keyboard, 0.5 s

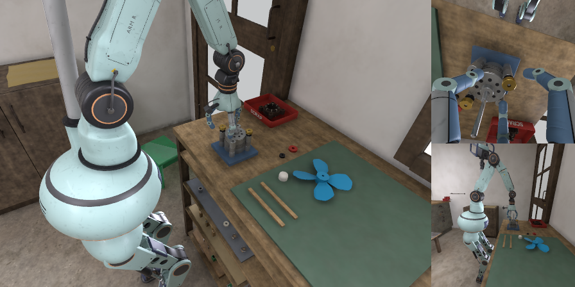R 44 560 776, 0 100 0, -28 0 96, 79, tips 0 -47 146, 41 24 146, -41 24 146. Base. Camera 666, 1 63 77, 100 -1 0

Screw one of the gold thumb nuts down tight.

> d10 r3 s3 thumb 0 -1 0
